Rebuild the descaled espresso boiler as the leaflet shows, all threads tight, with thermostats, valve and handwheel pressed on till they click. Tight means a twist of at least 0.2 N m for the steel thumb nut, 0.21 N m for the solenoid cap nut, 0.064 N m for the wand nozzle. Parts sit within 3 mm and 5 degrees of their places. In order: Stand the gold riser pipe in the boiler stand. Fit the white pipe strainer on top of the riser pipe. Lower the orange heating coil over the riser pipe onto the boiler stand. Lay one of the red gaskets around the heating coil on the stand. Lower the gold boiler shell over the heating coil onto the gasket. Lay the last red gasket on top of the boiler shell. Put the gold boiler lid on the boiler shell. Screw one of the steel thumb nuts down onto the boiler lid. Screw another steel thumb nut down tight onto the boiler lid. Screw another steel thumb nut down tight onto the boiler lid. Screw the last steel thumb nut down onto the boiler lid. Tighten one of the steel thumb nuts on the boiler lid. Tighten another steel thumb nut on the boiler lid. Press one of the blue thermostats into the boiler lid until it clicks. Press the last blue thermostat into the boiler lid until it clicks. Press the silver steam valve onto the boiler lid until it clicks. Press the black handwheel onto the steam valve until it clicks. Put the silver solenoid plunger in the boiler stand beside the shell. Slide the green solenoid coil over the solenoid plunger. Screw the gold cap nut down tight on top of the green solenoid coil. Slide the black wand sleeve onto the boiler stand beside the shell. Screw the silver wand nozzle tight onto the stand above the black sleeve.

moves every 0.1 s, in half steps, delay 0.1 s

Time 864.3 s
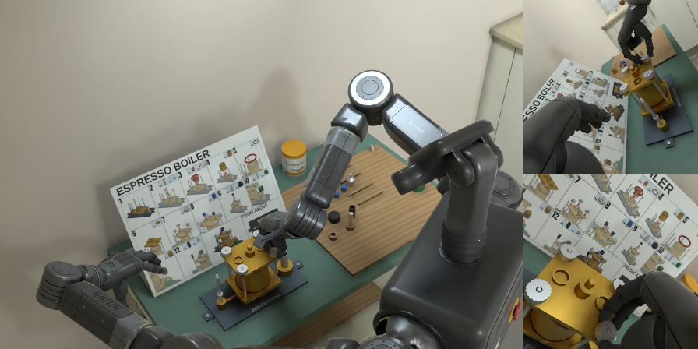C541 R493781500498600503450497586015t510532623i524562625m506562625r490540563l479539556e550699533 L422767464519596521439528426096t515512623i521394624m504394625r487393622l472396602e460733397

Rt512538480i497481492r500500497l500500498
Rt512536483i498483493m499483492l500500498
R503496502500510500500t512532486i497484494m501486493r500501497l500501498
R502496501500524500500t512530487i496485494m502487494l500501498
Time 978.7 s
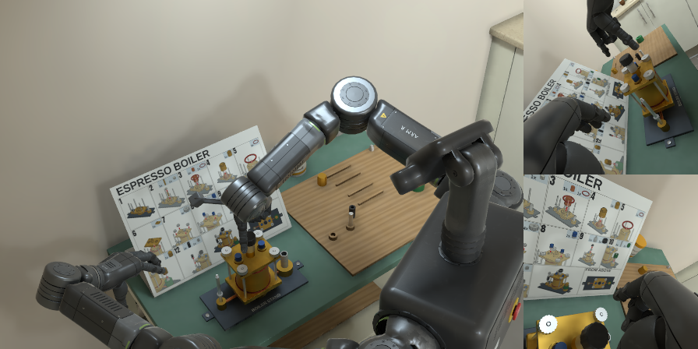C541 R479763501497600500510500599070t515488623i515602625m506543576r490540566l479539560e539693520 L422767464519596522439529426096t515512623i521394624m504394625r487393622l472396602e460733396

R531514522500498500500t500511501i500489500
R552524539t500513501i500490500
R570532551500498500500i500490500e549504551
R581538560500498500500i500488500
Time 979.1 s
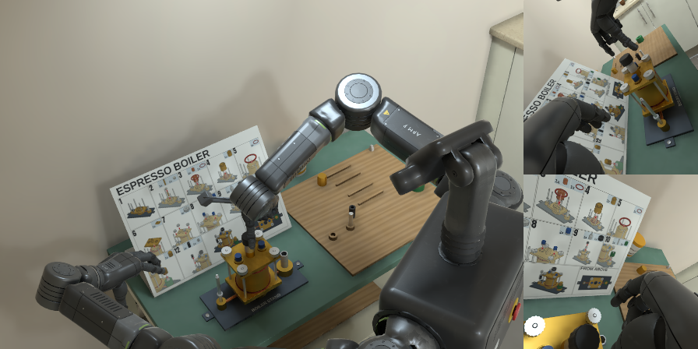C541 R484766506497600500509500600054t515499626i515591625m506543575r490540566l479539560e543694525 L422767464519596522439529426096t515512623i521394624m504394625r487393622l472396602e460733396

R586540563501496498500t499503498i499490499
R586544563499496497500t499507499i499489500
R588544564t500510500i500488500e578516553
R586542563500498500500t500511500i500488500e581516548
